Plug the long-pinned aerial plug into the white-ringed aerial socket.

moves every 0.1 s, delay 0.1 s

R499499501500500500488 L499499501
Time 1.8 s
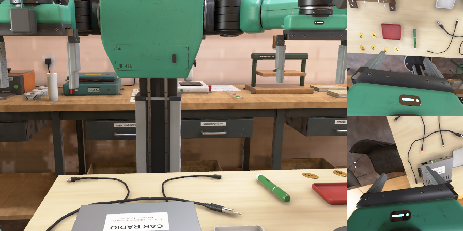C513 R443519402500600500600500496110e381479469 L569519435499600500400500505110e631477504

R503500502501503500500
R510503504502507500487
R517505505503512499500
R522507506503516499489
R525508507504518499500
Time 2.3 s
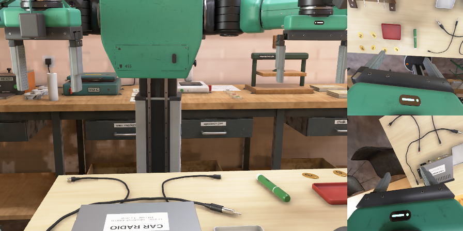C513 R450521403501600504598500479074e386480467 L569519435499600500400499505110e631477504

R526508507504518499488
R526508507504518498500
R526508507504518497488
R526509506504518497500
R526509506504518497488
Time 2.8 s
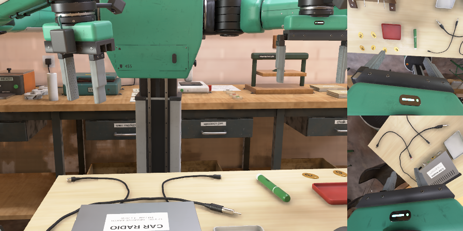C513 R464526406506599511587500450050e394483465 L569519435499600500400499505110e631477504

R526509506503518497500
R526509506503518497500
R525510506503518497500
R526510506503518496500
R525510505502518496500
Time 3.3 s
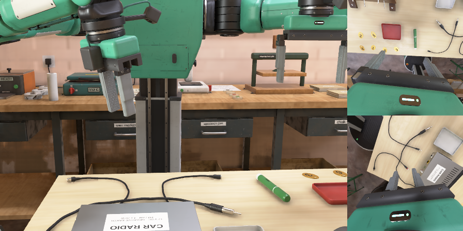C513 R480532408517598514562501421038e402489463 L569519435499600500400499505110e631477504

R525511505502518496500
R525511505502518495500
R525511505502518495500
R525512504501518495500
R525512504501518495500
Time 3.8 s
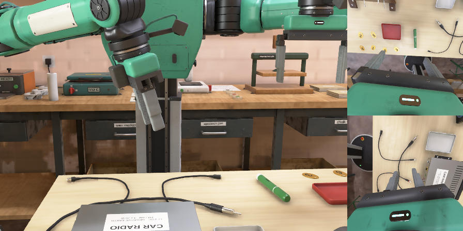C513 R493538410527596511535500406038e406494463 L569519435499600500400499505110e631477504

R523513504501518496500
R523514504500518495500
R523515503500518495500
R522516503500518495500
R521517503499518495500
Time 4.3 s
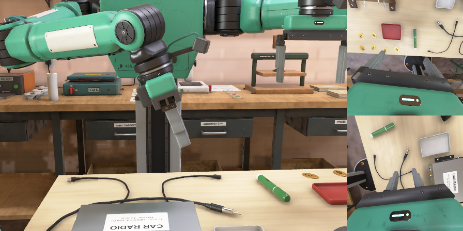C513 R506546411537593501501500400038e409501464 L569519435499600500400499505110e631477504

R519519503499518495500
R517519502499518495500
R515521501499518496500
R512521501498517496500
R509522501498517496500
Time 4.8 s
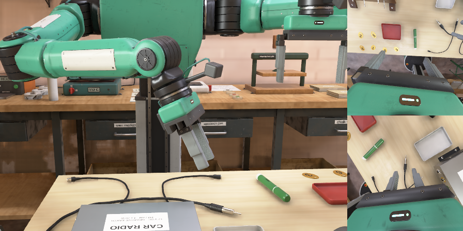C513 R517559412542589484465500406038e412510466 L569519435499600500400499505110e631477504

R504518500498514496500
R501513501499509497500
R499507500499505499500
R499503501499503500500
hold
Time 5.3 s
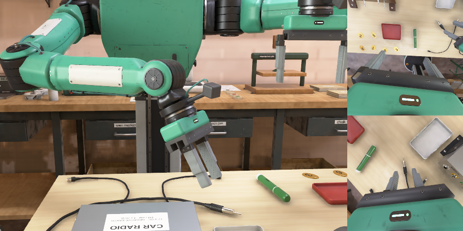C513 R518565411542587476450500413038e412515467 L569519435499600500400499505110e631477504

R499500501
hold
R499500501
hold
hold
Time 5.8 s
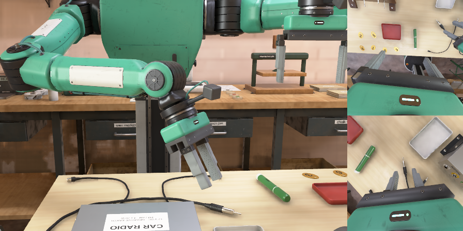C513 R519566411542587475450500414038e412515468 L569519435499600500400499505110e631477504

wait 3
R498498502
hold
R499498502
hold
hold
R502503500
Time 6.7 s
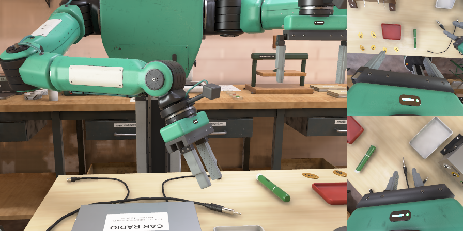C513 R518565412542587475450500414038e412515468 L569519435499600500400499505110e631477504

R505509499
R505516499
R504520500
R502519501
R500515501
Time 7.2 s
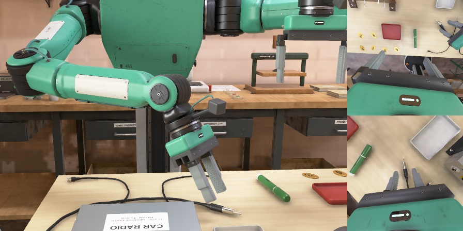C513 R521573411542587475450500414038e415518468 L569519435499600500400499505110e631477504

R499510500500500499500
R499506501
hold
hold
R499499501500500500462
hold
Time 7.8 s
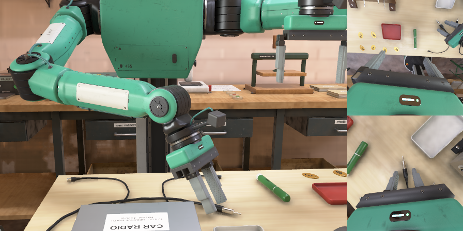C513 R521578411543587476450500413038e416521470 L569519435499600500400499505110e631477504

hold
hold
hold
hold
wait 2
R499494501500501500500
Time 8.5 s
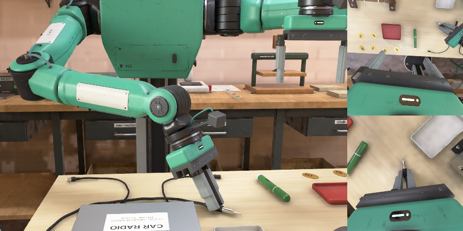C513 R521578411543587476450500413011e416521469 L569519435499600500400499505110e631477504

R498490501500502500500
R497488501500506500500
R496488501500511500500
R493488500499515500500
R491488500499517500500
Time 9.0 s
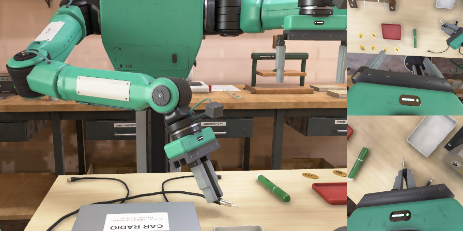C513 R519572411538587469437500422011e415519469 L569519435499600500400499505110e631477504

R488488500500517500500
R486490501500517500500
R484493500500517500500
R483496500500517500500
R483497499500518500500
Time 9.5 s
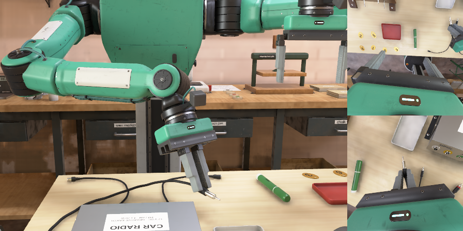C513 R512568410527587458415500447011e411518469 L569519435499600500400499505110e631477504

R483498499499518500500
R483499497499517500500
R484500495500517500500
R486501493500517500500
R488501492500516500500
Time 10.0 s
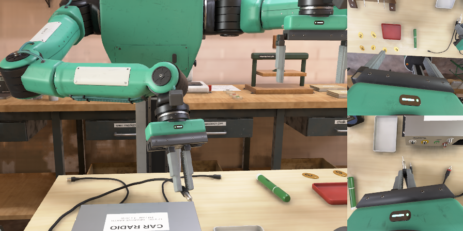C513 R504568408513587452403500474011e411519469 L569519435499600500400499505110e631477504

R492500492499513500500
R496500493499510500500
R498499494500506500500
R499499494
R499499497500501500500
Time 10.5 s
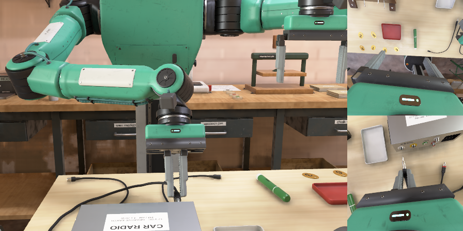C513 R502569403504587450400500493011e415520469 L569519435499600500400499505110e631477504

R499499499
hold
hold
hold
R499499500
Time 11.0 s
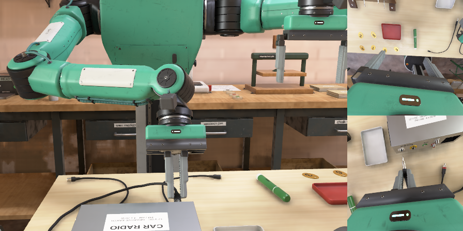C513 R502569402503587450400500493011e415520469 L569519435499600500400499505110e631477504

hold
hold
hold
hold
R499498501
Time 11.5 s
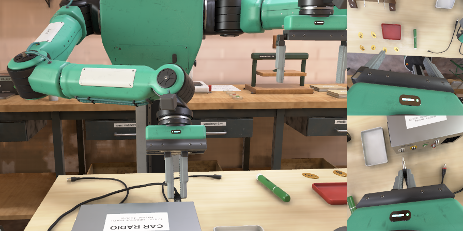C513 R502569402503587450400500493011e415520469 L569519435499600500400499505110e631477504

R499498498
R500498494500499500500
R500498492
R499498493
R499499493
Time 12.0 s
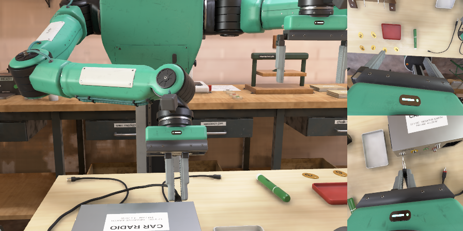C513 R502569399504587450400500492011e417519469 L569519435499600500400499505110e631477504

R500499493
R500498494
R500498494
R500498495
R499499495
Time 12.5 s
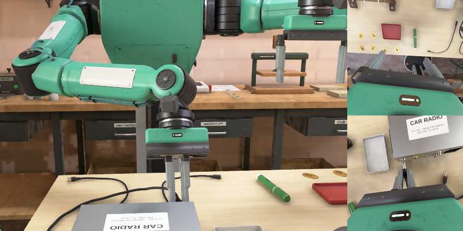C513 R502569395504587450400500492011e419518468 L569519435499600500400499505110e631477504

hold
hold
hold
hold
R499499498
R500499494
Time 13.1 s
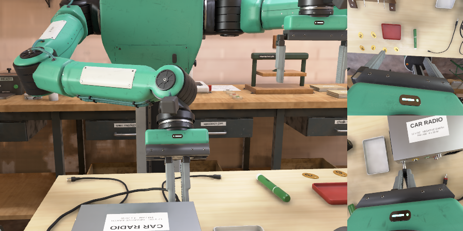C513 R502569393504587450400500492011e420517468 L569519435499600500400499505110e631477504

R500498491
R500498490
R500498490
R500499490 L499499501
R500499490
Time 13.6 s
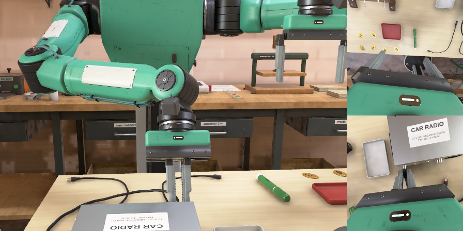C513 R503569390503588452400500492011e423516468 L569519435499600499400499505110e631477504

R500498491
R500498493
hold
R499498497
R499498500
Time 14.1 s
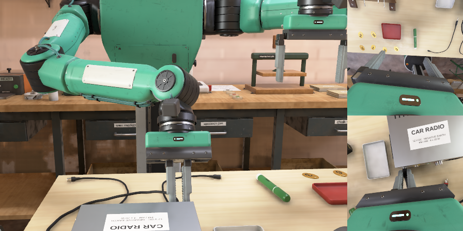C513 R503569389503588452400499492011e424516468 L569519435499600499400499505110e631477504

R499498502
R499498503
hold
hold
L499498502
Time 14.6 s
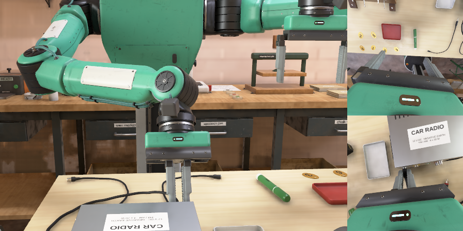C513 R503569389504587450400500492011e422516468 L569519435499600500400499505110e631477504

hold
R499498503500499500523
hold
R499498503500500500500
R499499502
R499499501
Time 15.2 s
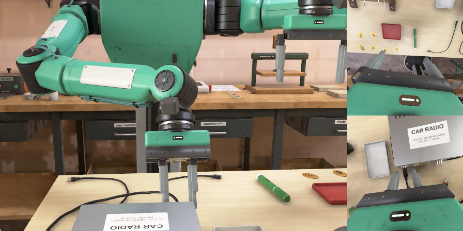C513 R503568390504587450400500492034e422516468 L569519435499600500400499505110e631477504

R499494503
R499486506
R498474512
R498465517
R498461521
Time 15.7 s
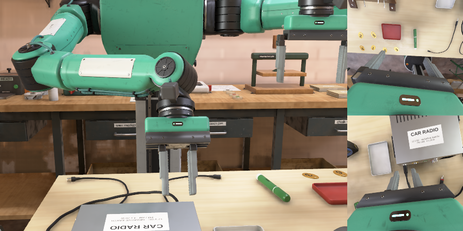C513 R502559394504586450400500492034e418513467 L569519435499600500400499505110e631477504

R498462524
R498466524
R497472522
R498479516
R498487510
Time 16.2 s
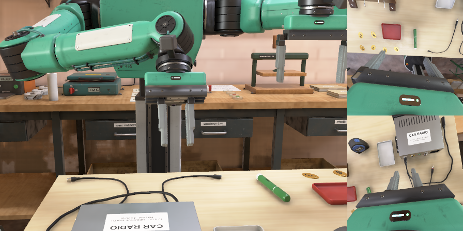C513 R502542405504586450400500492034e413507465 L569519435499600500400499505110e631477504

R499494506
hold
R499499501
hold
hold
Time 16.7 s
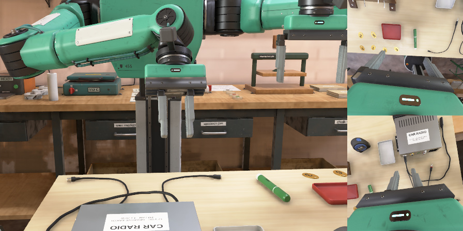C513 R502541406504587450400500492034e413507465 L569519435499600500400499505110e631477504

hold
hold
hold
hold
hold
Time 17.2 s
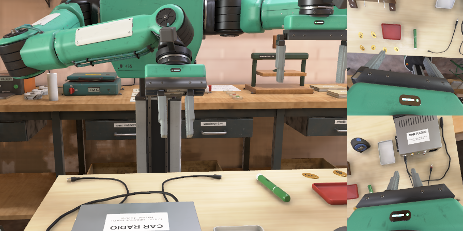C513 R502541406504587450400500492034e413507465 L569519435499600500400499505110e631477504

done
